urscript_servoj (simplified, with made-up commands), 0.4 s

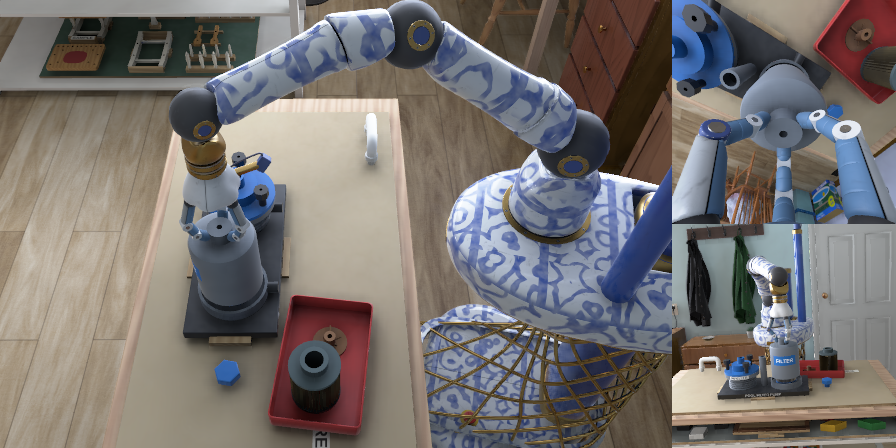R joints -1 52 43 62 -33 76 -62, 608 220 1031, 1 1 -100, -20 98 1, 34, tips 0 -25 146, 20 12 146, -22 13 146. Torso joints 581. Base. Camera 268 817 1874, 14 -60 -78, -97 -23 0
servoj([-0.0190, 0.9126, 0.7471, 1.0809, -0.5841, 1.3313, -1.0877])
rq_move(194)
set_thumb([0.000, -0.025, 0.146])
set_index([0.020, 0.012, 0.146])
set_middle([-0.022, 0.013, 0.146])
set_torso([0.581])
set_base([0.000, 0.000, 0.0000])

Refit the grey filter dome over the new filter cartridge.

servoj([-0.0165, 0.9187, 0.7417, 1.1003, -0.5876, 1.3068, -1.0819])
rq_move(220)
set_thumb([0.000, -0.003, 0.135])
set_index([-0.008, -0.002, 0.129])
set_middle([0.007, -0.005, 0.128])
